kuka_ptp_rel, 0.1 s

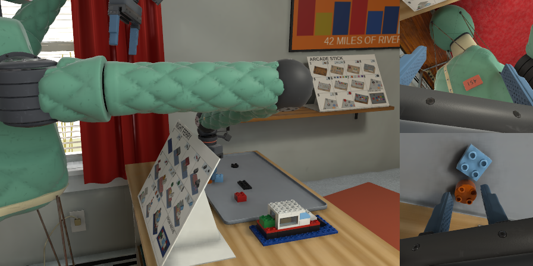R joints 92 31 -111 110 -97 69 73, 691 -21 835, 0 0 -100, 13 -99 0, 41. L joints 142 22 -98 127 149 -65 42, 363 -91 1310, -21 -15 -97, -72 -65 26, 110. Torso joints 674. Base. Camera -42 -1020 1336, 55 79 -27, 82 -58 -2

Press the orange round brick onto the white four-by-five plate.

R: PTP_REL {A1 -0.21, A2 -0.10, A3 -0.08, A4 -0.16, A5 -0.17, A6 -0.10, A7 0.00}
L: PTP_REL {A1 -0.04, A2 0.09, A3 -0.03, A4 0.02, A5 -0.02, A6 -0.03, A7 -0.06}
